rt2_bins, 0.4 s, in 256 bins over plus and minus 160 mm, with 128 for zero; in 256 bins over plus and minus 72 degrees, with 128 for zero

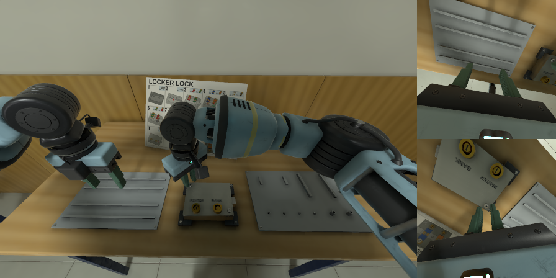R 454 58 73, 0 0 -100, -71 70 0, 17. L 411 261 125, 0 0 -100, 0 -100 0, 60. Base. Head 0 40. Camera 208 0 443, 77 0 -64, 0 -100 0

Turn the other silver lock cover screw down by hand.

0 128 128 115 128 128 178 215 128 128 128 128 128 128 116 128 128 128 128 128
